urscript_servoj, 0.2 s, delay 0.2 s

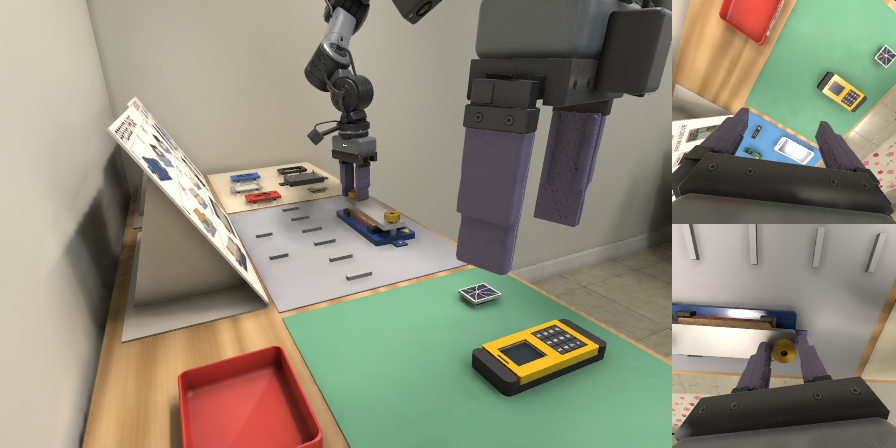R joints 12 49 -58 102 -57 -47 -70, 264 -254 52, 0 0 -100, 5 -100 0, 39. L joints 21 1 13 83 -5 -101 93, 549 327 216, 5 -3 -100, -98 -18 -4, 94. Torso joints 636. Base. Camera 776 464 311, -50 -79 -35, -83 55 -5
servoj([0.2128, 0.8576, -1.0198, 1.7809, -0.9889, -0.8281, -1.2151]) # right
rq_move(149) # right
servoj([0.3618, 0.0208, 0.2229, 1.4503, -0.0878, -1.7704, 1.6156]) # left
rq_move(0) # left
set_torso([0.636])
set_base([0.000, 0.000, 0.0000])

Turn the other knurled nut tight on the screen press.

servoj([0.3063, 0.8831, -1.1497, 1.7834, -0.9526, -0.7854, -1.8471]) # right
rq_move(255) # right
servoj([0.3627, 0.0210, 0.2239, 1.4492, -0.0880, -1.7702, 1.6148]) # left
set_base([0.000, 0.000, 0.0001])
